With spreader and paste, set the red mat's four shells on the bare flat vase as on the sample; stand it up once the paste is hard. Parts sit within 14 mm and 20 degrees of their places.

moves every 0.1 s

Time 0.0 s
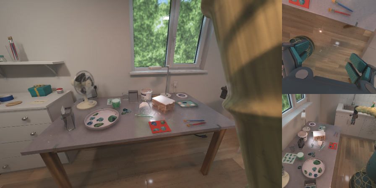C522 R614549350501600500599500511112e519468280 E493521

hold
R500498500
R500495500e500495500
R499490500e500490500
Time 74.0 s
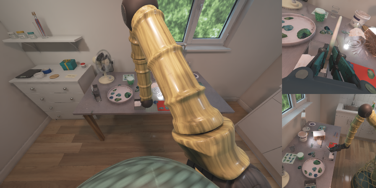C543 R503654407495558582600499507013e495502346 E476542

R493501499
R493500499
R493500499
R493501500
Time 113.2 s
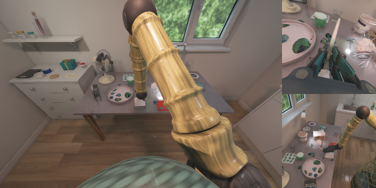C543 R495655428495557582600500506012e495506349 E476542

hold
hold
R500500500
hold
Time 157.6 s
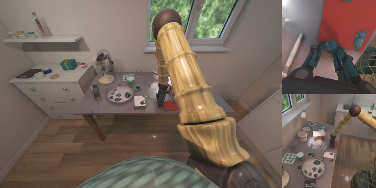C543 R545680409500600500509500400042e522514363 E476542

R500488500
R500478500
R499472499
R496467499500498500500
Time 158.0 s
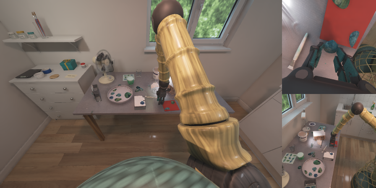C543 R545670409500600500509500400042e521508359 E476542

R492465499500495500500
R480470496500486500500
R467479492500477500500
R454488489499468499500
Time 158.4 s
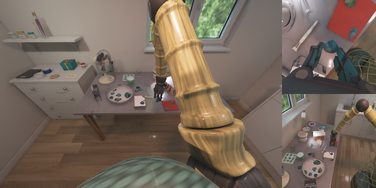C543 R535659407500600500534500406042e516498351 E476542

R445494488499463500500
R441497487500460500500
R441498487501459501500
R442500487500459501500
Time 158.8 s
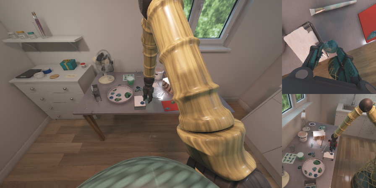C543 R510658402500600500582500442042e509494346 E476542

R444503487500461501500
R451504489500466500500
R460503491500473500500
R472501493500481501500
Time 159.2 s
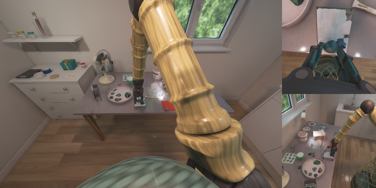C543 R492659398501600500598499482042e502495344 E476542

R482501495500487501500
R491501498
R497500499500498500500
hold
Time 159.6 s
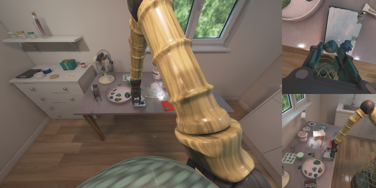C543 R487660397500600500600500494042e501495343 E476542

hold
R500506500
R499513500
R499514500
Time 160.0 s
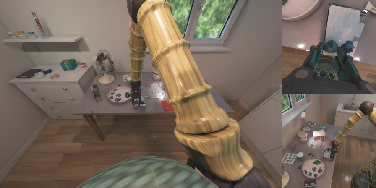C543 R487663397500600500600500494042e500497345 E476542

R499511500
R500506500
hold
hold
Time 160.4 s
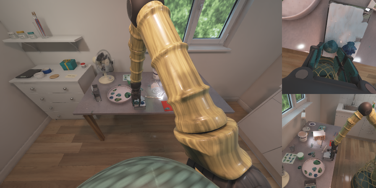C543 R487665397500600500600500494042e500500347 E476542

hold
R499500499500500500510
R499500499500500500506
hold
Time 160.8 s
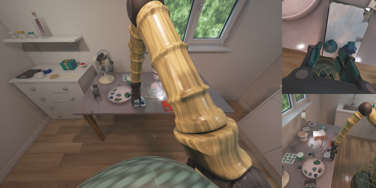C543 R487665397500600500600500494049e500500347 E476542

hold
hold
hold
R500496500
